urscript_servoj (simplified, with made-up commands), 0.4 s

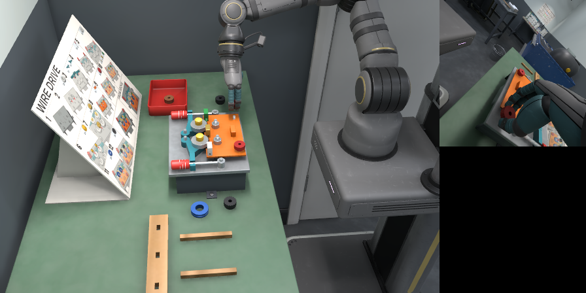R joints -88 -54 -92 106 -18 71 -83, 396 -79 932, 0 0 -100, 13 99 0, 18, tips 14 22 104, 20 53 105, 5 53 105. Torso joints 484. Base. Camera 507 832 1583, -6 -75 -66, -100 8 0
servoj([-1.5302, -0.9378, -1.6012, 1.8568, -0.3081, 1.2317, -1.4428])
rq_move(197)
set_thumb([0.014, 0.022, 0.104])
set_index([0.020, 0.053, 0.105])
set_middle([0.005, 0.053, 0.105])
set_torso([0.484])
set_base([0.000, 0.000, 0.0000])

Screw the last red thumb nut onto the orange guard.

servoj([-2.0101, -1.0411, -1.6569, 1.5339, -0.4513, 1.8026, -1.9872])
rq_move(245)
set_thumb([0.015, 0.039, 0.099])
set_index([0.018, 0.045, 0.103])
set_middle([0.005, 0.045, 0.101])
set_base([0.000, 0.000, 0.0002])
